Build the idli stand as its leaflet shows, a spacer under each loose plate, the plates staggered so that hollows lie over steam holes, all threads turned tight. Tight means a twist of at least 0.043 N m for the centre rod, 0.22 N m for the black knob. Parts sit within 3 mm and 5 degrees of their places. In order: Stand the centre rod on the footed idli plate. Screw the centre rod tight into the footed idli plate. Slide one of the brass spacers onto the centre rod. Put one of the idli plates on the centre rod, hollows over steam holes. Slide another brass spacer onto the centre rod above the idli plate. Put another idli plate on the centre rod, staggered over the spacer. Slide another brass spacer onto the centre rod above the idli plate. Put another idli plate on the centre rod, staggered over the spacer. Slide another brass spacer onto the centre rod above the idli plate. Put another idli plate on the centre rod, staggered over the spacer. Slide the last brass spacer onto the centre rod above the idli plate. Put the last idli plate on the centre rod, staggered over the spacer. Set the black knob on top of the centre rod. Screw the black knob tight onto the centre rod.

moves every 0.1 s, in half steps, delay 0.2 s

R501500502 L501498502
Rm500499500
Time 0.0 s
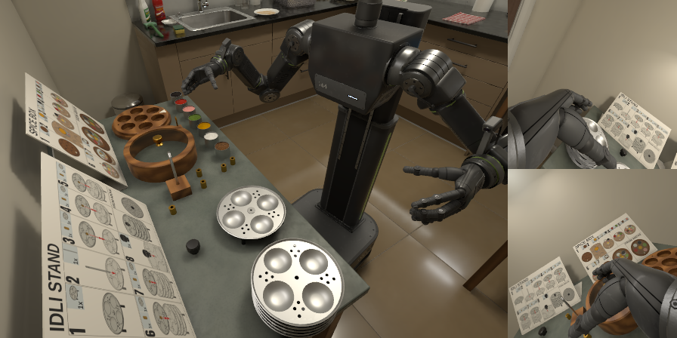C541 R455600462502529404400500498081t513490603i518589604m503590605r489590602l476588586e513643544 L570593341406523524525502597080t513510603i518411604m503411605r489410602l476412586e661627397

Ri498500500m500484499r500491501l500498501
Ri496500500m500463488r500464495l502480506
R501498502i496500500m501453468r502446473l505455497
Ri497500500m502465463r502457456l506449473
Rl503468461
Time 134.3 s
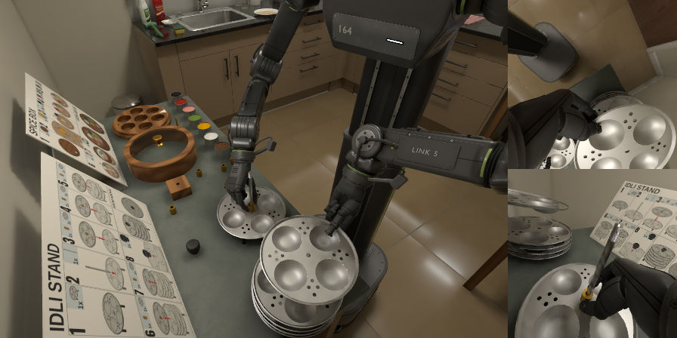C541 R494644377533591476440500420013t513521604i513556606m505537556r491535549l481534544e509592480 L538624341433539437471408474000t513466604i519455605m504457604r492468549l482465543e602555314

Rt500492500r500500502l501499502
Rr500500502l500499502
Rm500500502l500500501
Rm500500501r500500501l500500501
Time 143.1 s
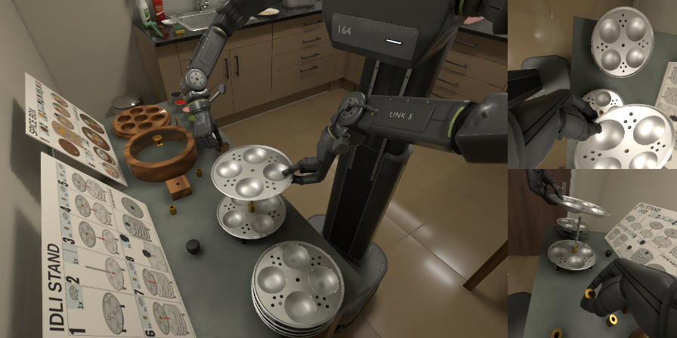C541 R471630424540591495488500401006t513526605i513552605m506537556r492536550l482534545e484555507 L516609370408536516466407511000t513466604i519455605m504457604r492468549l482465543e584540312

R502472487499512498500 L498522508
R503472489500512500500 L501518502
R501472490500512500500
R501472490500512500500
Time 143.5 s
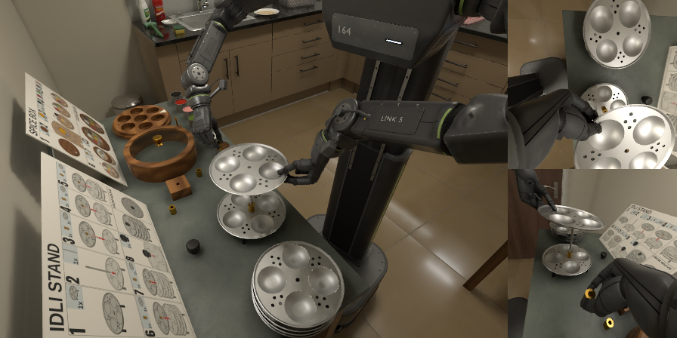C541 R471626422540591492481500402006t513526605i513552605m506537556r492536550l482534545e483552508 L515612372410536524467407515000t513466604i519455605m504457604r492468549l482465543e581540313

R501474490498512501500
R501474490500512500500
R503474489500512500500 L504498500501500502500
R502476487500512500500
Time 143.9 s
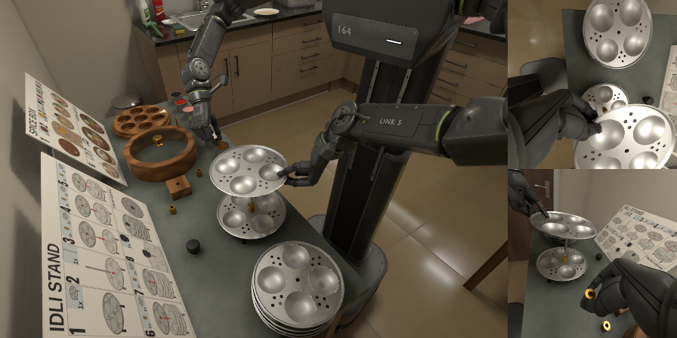C541 R471622420540591490475500403006t513526605i513552605m506537556r492536550l482534545e482548509 L515613372410536524467407515000t513466604i519455605m504457604r492468549l482465543e581541313

R502476487498512501500
R503478489500512500500
R501478490500512500500
R501478490500512500500
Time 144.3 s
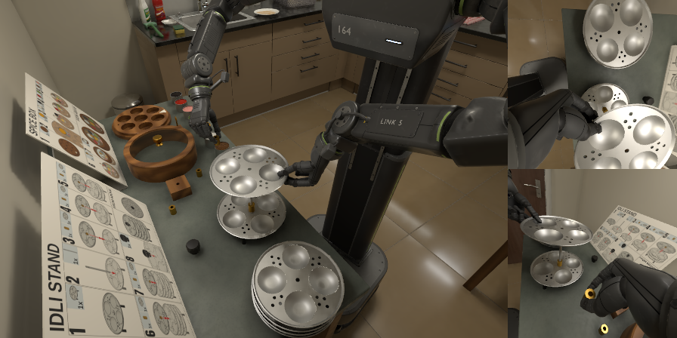C541 R470618418539591487468500405006t513526605i513552605m506537556r492536550l482534545e481546509 L515613372410535524467407515000t513466604i519455605m504457604r492468549l482465543e582541313

R501478490500512500500
R504478491500512500500
R504480491500512500500
R502480492500510500500
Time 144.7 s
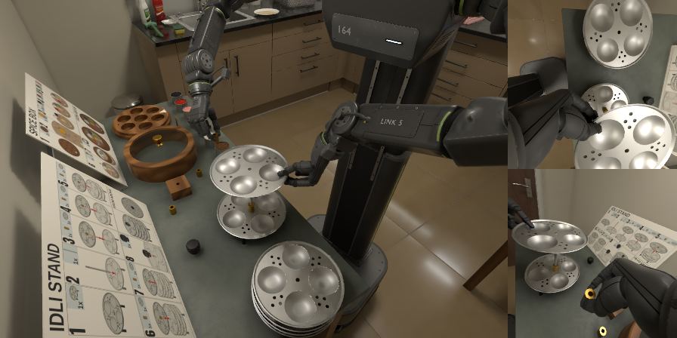C541 R470615417538591485462500407006t513526605i513552605m506537556r492536550l482534545e480543510 L515613372410535524467407515000t513466604i519455605m504457604r492468549l482465543e582541313

R502482492498510501500
hold
hold
R503496498
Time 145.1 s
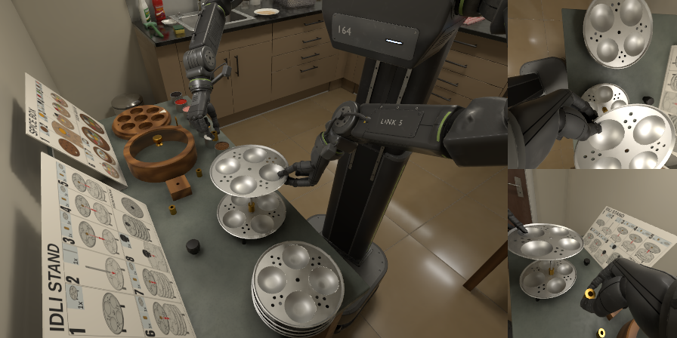C541 R470612415537591482457500410006t513526605i513552605m506537556r492536550l482534545e480541510 L515613372410535524467407515000t513466604i519455605m504457604r492468549l482465543e582541313

hold
hold
R503498501
hold
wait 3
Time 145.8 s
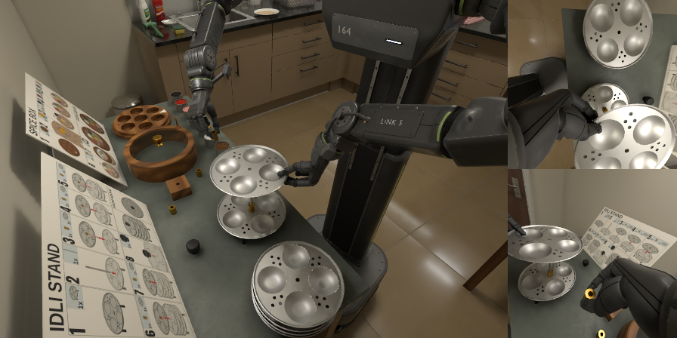C541 R470612415537591481456499410006t513526605i513552605m506537556r492536550l482534545e480541510 L515613372410535524467407515000t513466604i519455605m504457604r492468549l482465543e582541313

hold
L503498498
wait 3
L502502503501498502500
Rt499504499 L501508506
L501510506
L502510503
L503508501
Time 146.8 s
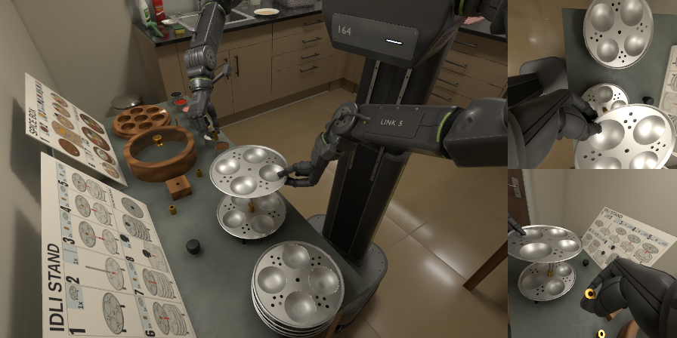C541 R470612415537591481456499410006t513526605i513552605m506537556r492536550l482534545e480541510 L515614372409535524467406514000t513466604i519455605m504457604r492468549l482465543e582541314

L504508500
L504508500
L504508500
L503508501
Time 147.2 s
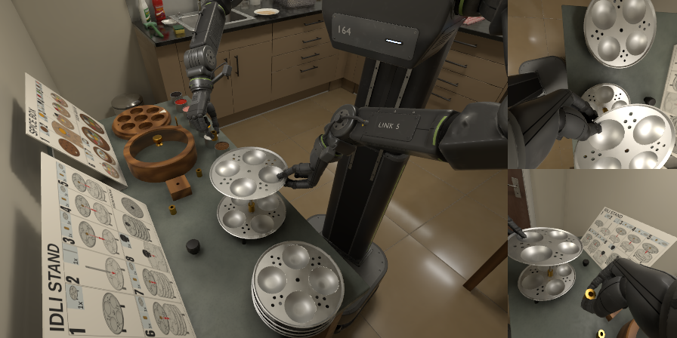C541 R470612415537591481456499410006t512525604i513551605m506537556r492536550l482534545e480541510 L514616373409535523467406514000t513466604i519455605m504457604r492468549l482465543e581543314

Rt502504499 L504508500
L504508500
L504508500
L504506500
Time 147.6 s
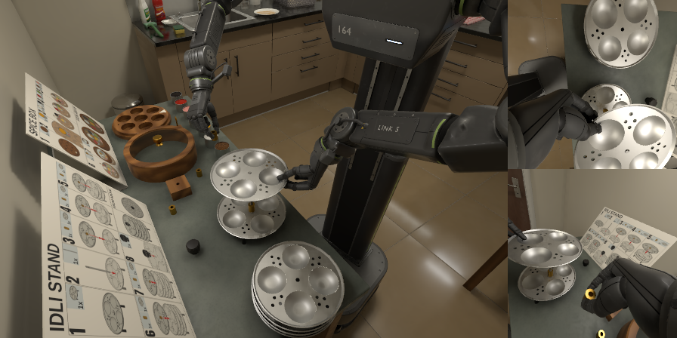C541 R470612415537591481456499410006t512525605i513551605m506537556r492536550l482534545e480541510 L515617373409535523468406514000t513466604i519455605m504457604r492468549l482465543e581544314

hold
hold
hold
hold
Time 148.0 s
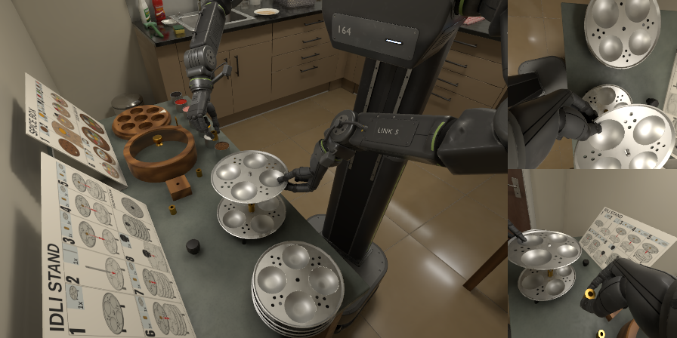C541 R470612415537591481456499410006t513525605i513551605m506537556r492536550l482534545e480541510 L515618373409535523467406514000t513466604i519455605m504457604r492468549l482465543e582545314

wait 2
L503508501
L503520501
L504534502502500499500
L503544501
L504552500
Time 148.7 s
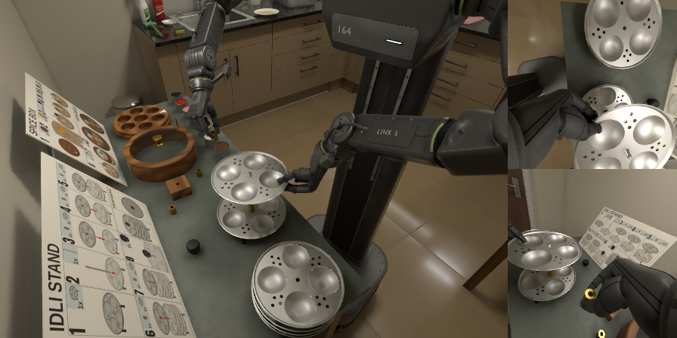C541 R470612415537591481456499410006t513525605i513551605m506537556r492536550l482534545e480541510 L515620373409535523468406514000t513466604i519455605m504457604r492468549l482465543e582546315

L504558500
L504562500
L505564501
L504562500
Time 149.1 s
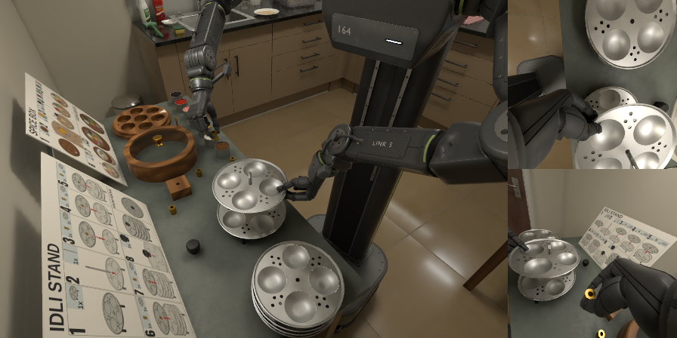C541 R470612415537591481456499410006t513525605i513551605m506537556r492536550l482534545e480541510 L515627373410535524467407513000t513466604i519455605m504457604r492468549l482465543e581550317

L504558500
L504550500
Rt499504499 L504542500
L503532501
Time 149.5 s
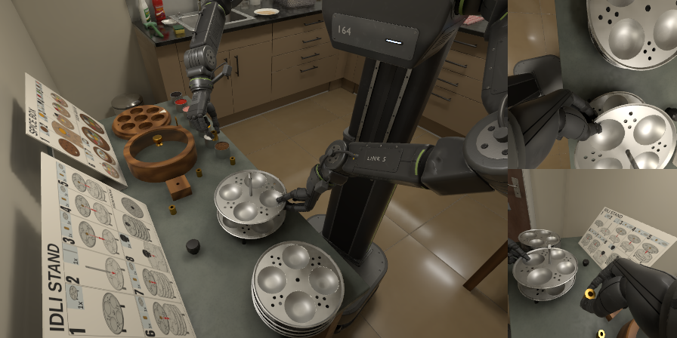C541 R470612415537591481456499410006t513525605i513551605m506537556r492536550l482534545e480541510 L515638373410535524467407513000t513466605i519455605m504457604r492468549l482465543e582557320

L503522501
L503514501
L504506500
hold
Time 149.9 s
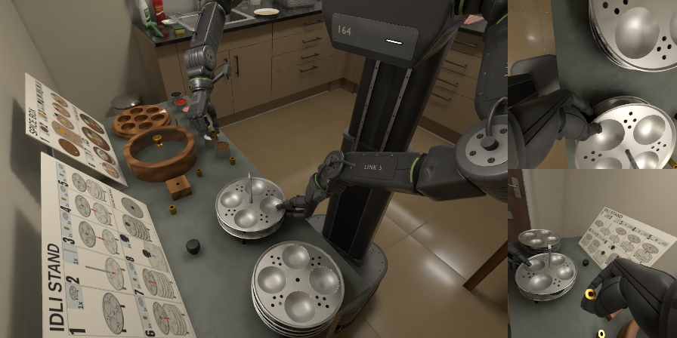C541 R470612415537591481456499410006t512525604i513551605m506537556r492536550l482534545e480541510 L515644373410536524467407513000t513466605i519455605m504457604r492468549l482465543e582561322

hold
hold
hold
Rt502504499i501495498
hold
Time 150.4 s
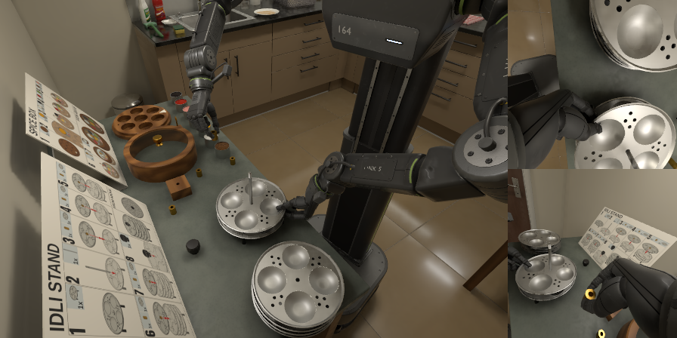C541 R470612415537591481456499410006t512525604i513551605m506537556r492536550l482534545e480541510 L515645373410536524467407513000t513466605i519455605m504457604r492468549l482465543e582561322

hold
hold
R508482490 Lt501475488i498512495m500511494
R515468482 Lt500491497i499504498m500504498
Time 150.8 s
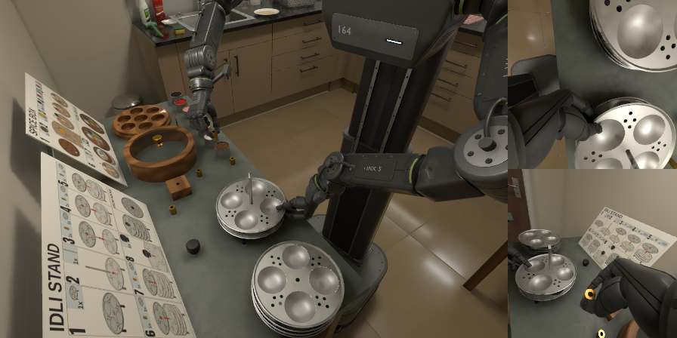C541 R470612415537591481456499410006t513525605i513551605m506537556r492536550l482534545e480541510 L515645373410536524466407513000t513466605i519455605m504457604r492468549l482465543e582561322

R524460467 L503498501t500501500i500499500m500499500
R533462454502500499500 L503496501i500498500m500498500
R540468446 L504494500t500501499i500498500m500497500
R539474441t500506498 L506494499t500501499i500497500m500496500
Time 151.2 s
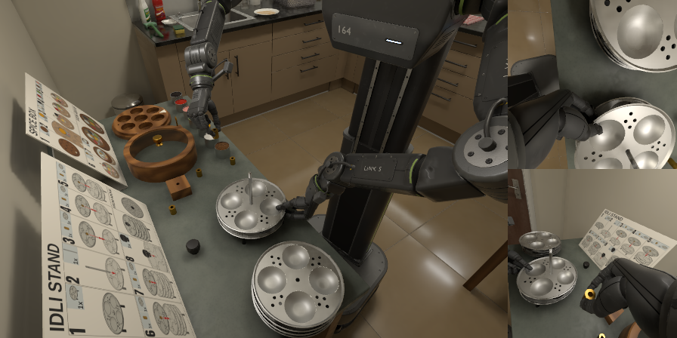C541 R471608413536591482456500410006t513525605i513551605m506537556r492536550l482534545e480541509 L515645373410536524467407513000t513468605i519455605m504458604r492468549l482465543e582561322

R543480439i500496499 L514494496t500505499i500495500m500493500r500500501l500500501
R542482438t500505499 L525494495t500511500i500489500m500486501r500500502l501502502
R544486437 L540494490t499510500i501490500m501483501r500499504l500501504
R544488437 L554492484499500498500i501494500m501488501l500501503
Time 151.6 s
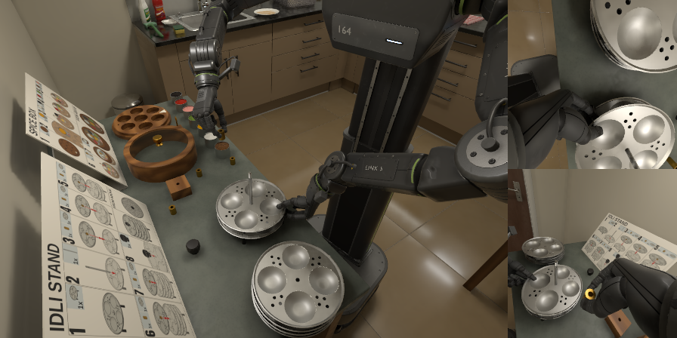C541 R477604404537591482456501410006t513525604i513551605m506537556r492536550l482534545e480550506 L516644373410535524467407513005t513470604i519451605m504454604r492468550l482465543e583561322

R544492437 L561480466498496489500m501497500e545472470
R545494435 L560462445497492479500m500502500r500500501l500500501e545450462
R544498437 L558450414496486465500r500500501l500500501e547426453
R544502437 L556442387496482454500r500499502l501500503e548410452
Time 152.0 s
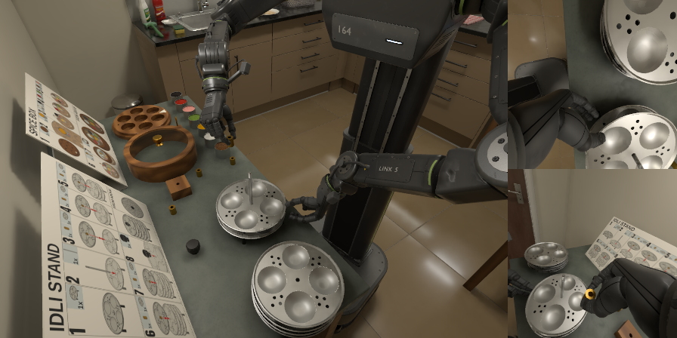C541 R484602394537591482456501410006t513525604i513551605m506537556r492536550l482534545e481561498 L523642370410537523465407513027t513480604i520442605m505438605r492467553l482467547e588559319

R543508439 L552444366495480445500e541402456
R542514442 L548450355496478442500e535408465
R535522453 L542462353496480442500l500500501e518418475
R526526466 L538474361496480446500
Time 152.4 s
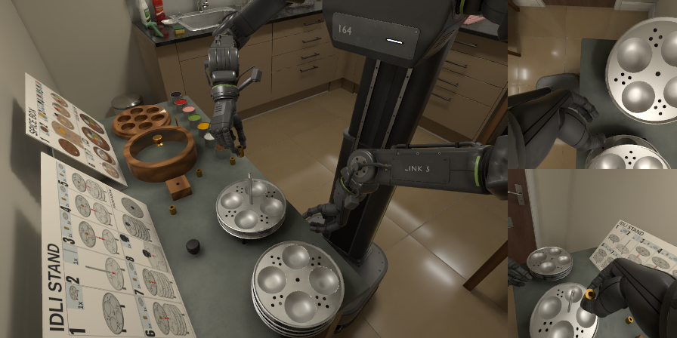C541 R490603384537591483456501410006t513525604i513551605m506537556r492536550l482534545e482570488 L532635354419556514445417512026t512480604i520442605m505441605r492467555l482467549e596547311

R516522481 L529488382497484455500
L522504408498486466500
L515520435498492478500
L509532457
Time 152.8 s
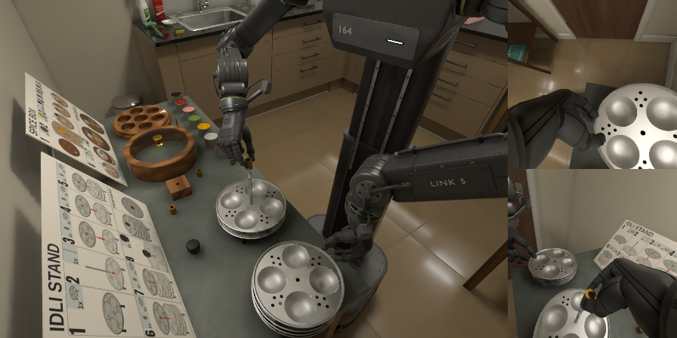C541 R495607377537591483456501410006t513525604i513551605m506537556r492536550l482534545e485576481 L539632331437578505423437507026t512480604i520442605m505441605r492466556l482467550e599536308

L506528475
hold
hold
hold
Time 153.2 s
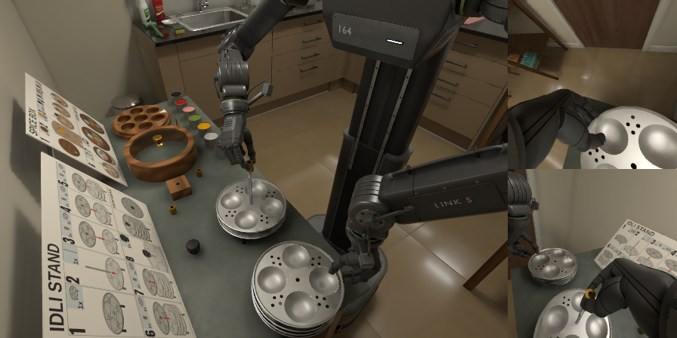C541 R495607377537591482456501410006t513525604i513551605m506537556r492536550l482534545e485577481 L541636322445583503417445504026t512480604i520442605m505441605r492466556l482467550e597536308

hold
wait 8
R499502503 L502512508500498500500
R498504504 L503524512499496498500
R499508505 L503532512
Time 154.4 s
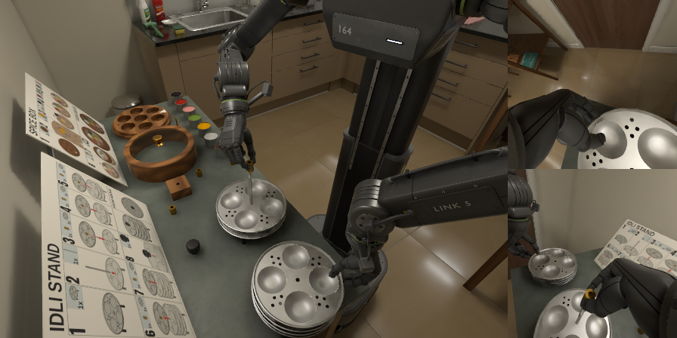C541 R495607377537591482456501410006t513525604i513551605m506537556r492536550l482534545e485577481 L541637322445584503417445504026t512480604i520442605m505441605r492466556l482467550e597537309

R500508504 L502534508
R502508503 L505530504
R501508502 L505524501
R503508501 L510514501
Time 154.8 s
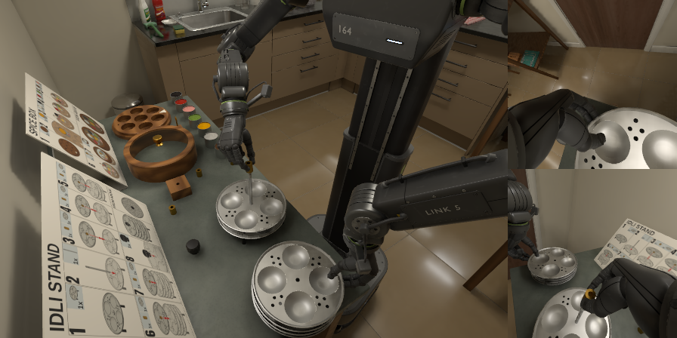C541 R495608377537591482456501410006t513525604i513551605m506537556r492536550l482534545e485577481 L542641323446584502416446503026t512480604i520442605m505441605r492466556l482467550e595540309

R501510502 L513506502
R501510502 L519502500
R501510502 L523500500
R501508502501502502500 L528500500
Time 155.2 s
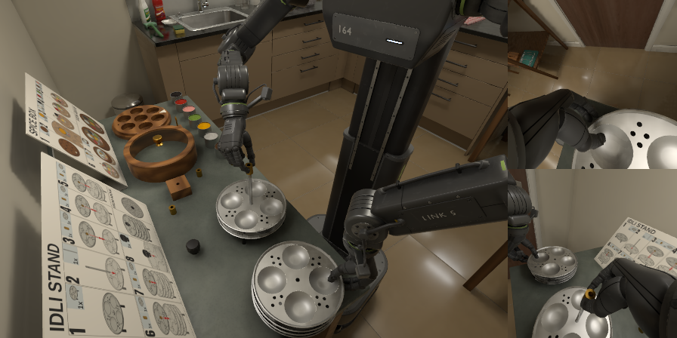C541 R495610377537591482456501410006t513525604i513551605m506537556r492536550l482534545e486577481 L542644323446584501416446503026t512480604i520442605m505441605r492466556l482467550e595542310

L531500500
L531500500t500498500
L528500500
L522498501
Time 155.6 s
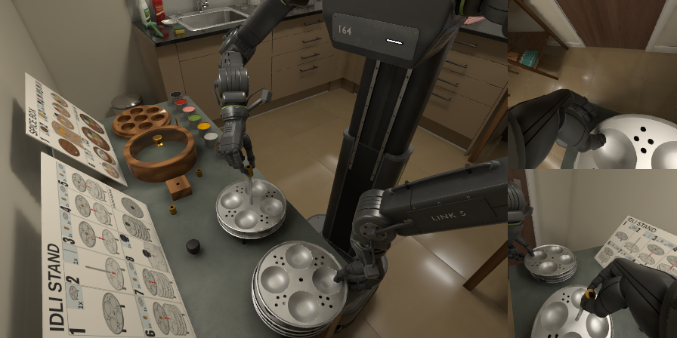C541 R495612377537591482455501411006t513525604i513551605m506537556r492536550l482534545e486578481 L546644323446584501416446503027t512482604i520442605m505441605r492466556l482467550e598541309

L514498501t501497500
Lt501496500
L504500502501500502500
L498500501501500509500t500495499
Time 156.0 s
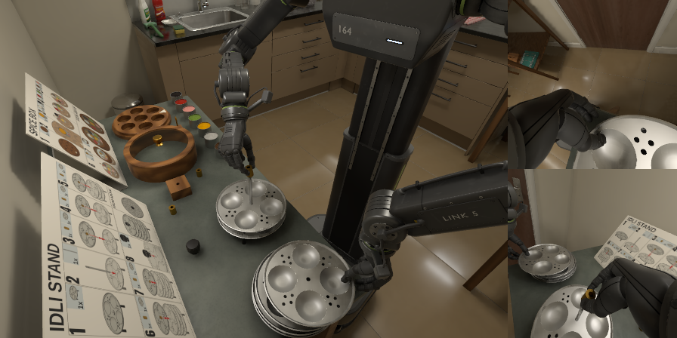C541 R495612377536592482455501411006t513525604i513551605m506537556r492536550l482534545e486578481 L550644323446584501416446503028t512482605i520442605m505441605r492466556l482467550e601541309

L492498502500500516500
L487498501500500523500
L485496502501500525500
L485496502500500528500t500499500
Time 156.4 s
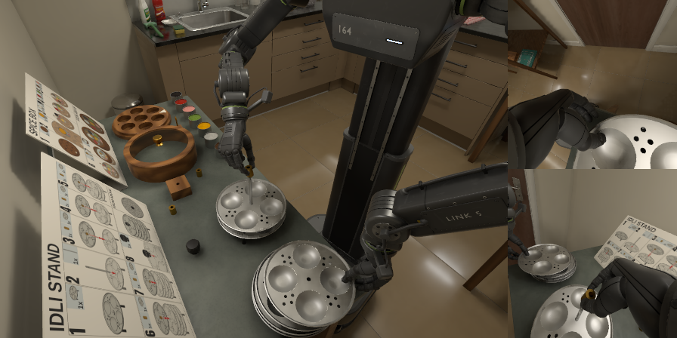C541 R495612377536592482455501411006t513525604i513551605m506537556r492536550l482534545e486578481 L549644323443582502418443503025t513480605i520442605m505441605r492466556l482467550e602541309

L485496502500500528500t500502500
L488496503501500521500
hold
hold
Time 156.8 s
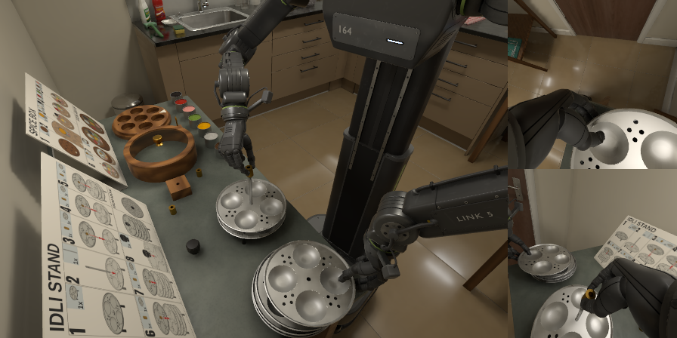C541 R495612377536592482455501411006t513525604i513551605m506537556r492536550l482534545e486578481 L546644323432573502427432503023t513478604i520442605m505441605r492466556l482467550e607542309

hold
L501500502
hold
hold
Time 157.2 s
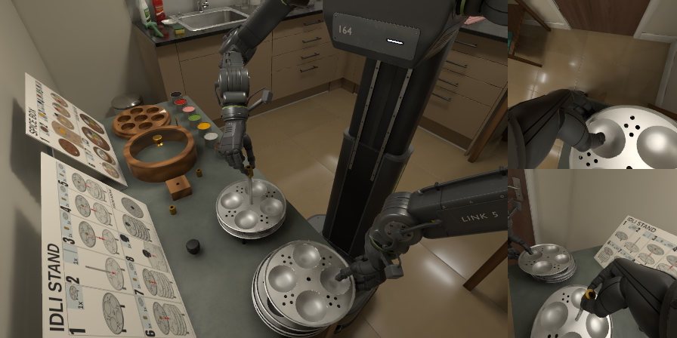C541 R495612377536592482455501411006t513525604i513551605m506537556r492536550l482534545e486578481 L545643323428570502430428502025t513479604i520442605m505441605r492466556l482467550e608542309

R504508502499498498500 L501498502500502500500t500496500i500504500m500504500
R505520501 L500498500501506502500
R504532502 Li500504500
R503542501 Lt500497500i500504500m501504500
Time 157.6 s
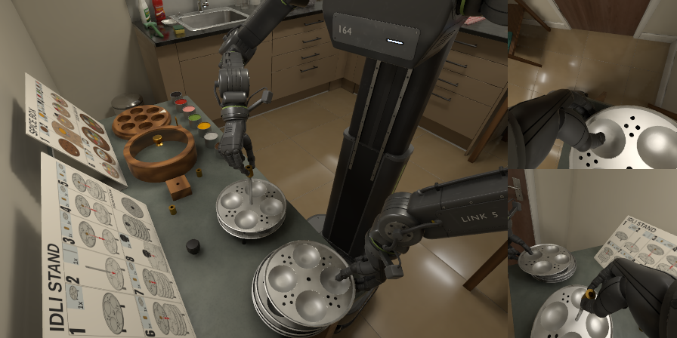C541 R495612377536591482455501411006t513525604i513551605m506537556r492536550l482534545e486578481 L545643323428570502430428502024t513479604i520443605m505442605r492466556l482467550e608542309

R501552502 L501500502t500497500i500504500
R503560501 Lt500497500i500504500m500504500
R502566503 Lt500497500i500504500m500504500
R501568502 Lt500497500i500501500m500504500
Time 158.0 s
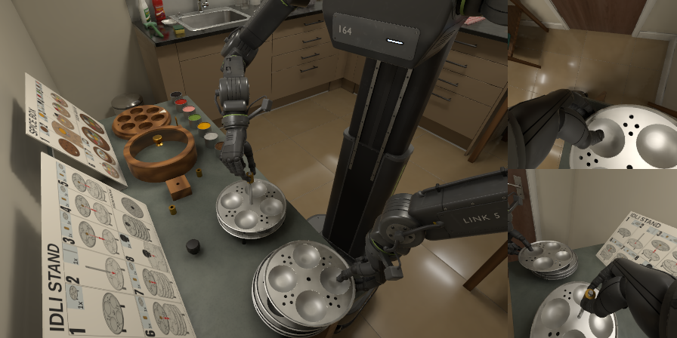C541 R495618377537591482456501410006t513525604i513551605m506537556r492536550l482534545e488579481 L545643323428569504431428504014t513474604i520448605m506447605r492466556l482467550e608542309

R501564502t501506499i501495499 Lt500497500i500499500m500504500
R501558502498500501500t501507498i501493498m500500499r500500499l500500499 Lt500497500m500504500
R501548502t501508498i501492498m500501498r500500498 Lt500497500m500499500
R501540502t501507498i501493498l500501498 Lt500496500m500499500
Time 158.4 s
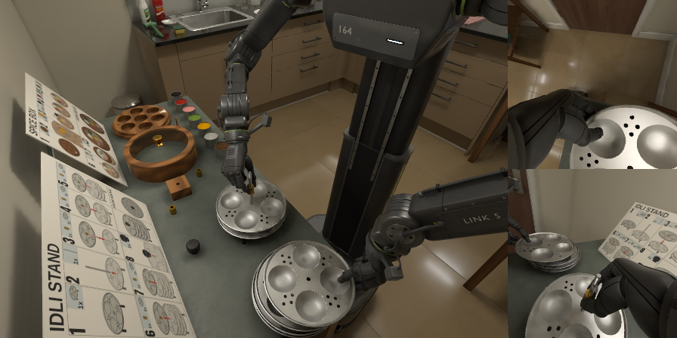C541 R495629377538591483456501410006t513525604i513551605m506537556r492536550l482534545e491582481 L545643323428569504431428504008t513471604i520450605m506451605r492466556l482467550e608542309

R501530502t501504499i501496499l501500499
R501522502m500500501r500500501l501500500 Lt500496500
Rl501500501 Lt500496500
R501506502 Lt500498499i500502499m500502499
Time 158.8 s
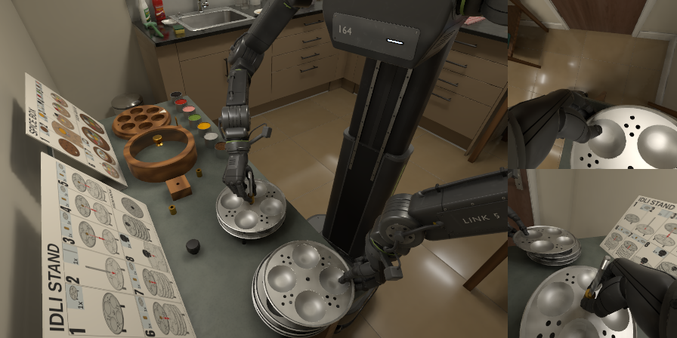C541 R495636377537591482456500410006t513526604i513551605m506538554r492535548l482535544e493583480 L545643323428569504431428504005t513467604i520449605m506451605r492466556l482467550e608542309

Lt501488495i499507498m499507497r500500498l500500498
Lt503477488i498512496m499512494
Lt504471483i497514494m499514492r500500497
Lt503473484i498511495m499512493l501500498
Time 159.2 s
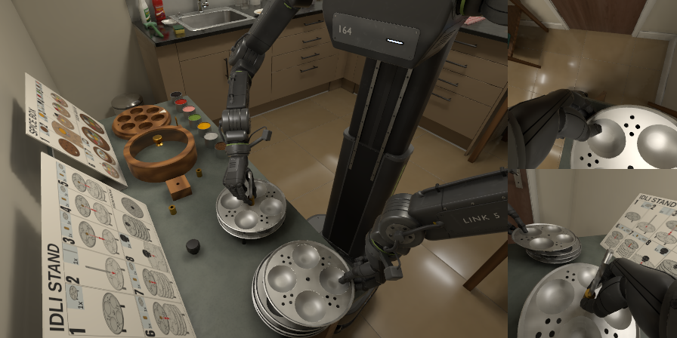C541 R495638377537591482456500410006t513525604i514551605m506538555r492536549l482535545e493584480 L545643323428569504431428504001t513465604i520451604m505451605r492466555l482467550e608542309

Rt500503499i500497499 Lt503473484i498513494m498512494r500500498
Rt500501500i500499500 Lr500500498l500500498
Rt500499500i500501500 Lt504473484r500500498l500500498
Rt500499500i500501500 Lr499500498
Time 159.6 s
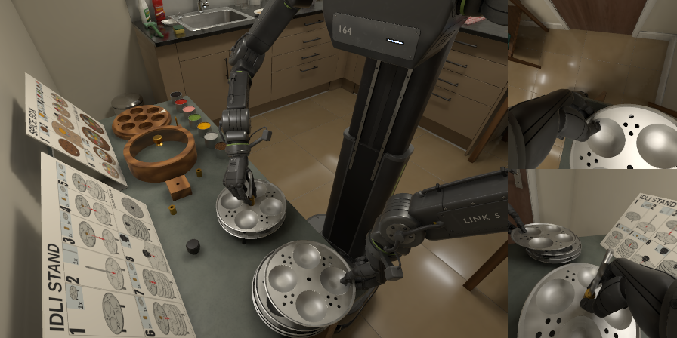C541 R495638377537591482456500410006t513525604i513551605m506538555r492536549l482535545e493584480 L545643323428569504431428504000t513463603i520453604m503454604r492466552l483467547e608542309

Rt500498500i500502500
Rt500498500i500503500 Lm503511494r500500498l500499498
Rt500495500i500506500m500500501r500500501l500500501
Rt500490500i500511500m500500502r500498503l500499503
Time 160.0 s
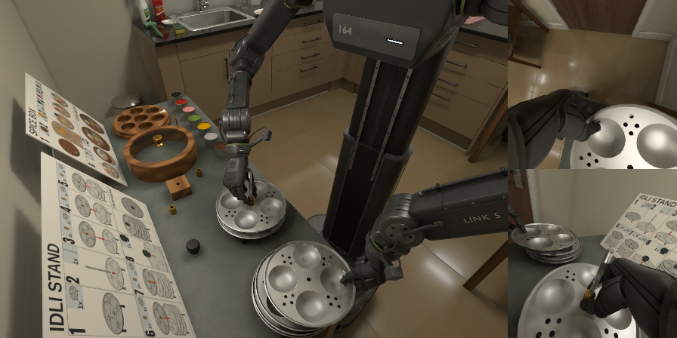C541 R495638377537591482456500410009t513524605i513553605m506538555r492536549l482535545e493584480 L545643323428569504431428504000t513463603i520453604m501455604r492467550l482467545e608542309

Rt500485500i500515500m500501503l500499503 Lt503473484i496513494m503512494r500499499l500499499
Rt500486500i500515500m500499505r500499503l500499503
Ri499510500m500499504l500499502
Rm500499503r500500502l500499502 Lt502473484m498510495r499499499
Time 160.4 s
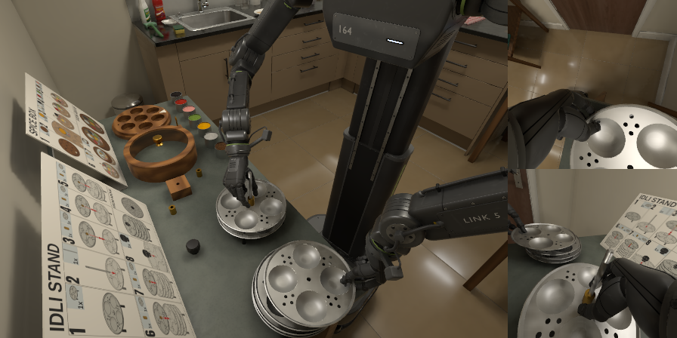C541 R495638377537591482456500410024t513514605i513564606m506538557r492534552l482534547e493584480 L545643323428569504431428504000t513463603i519453604m503455604r492466548l482466544e608542309

Rm500500502r500500502
hold
hold
hold
R499498503
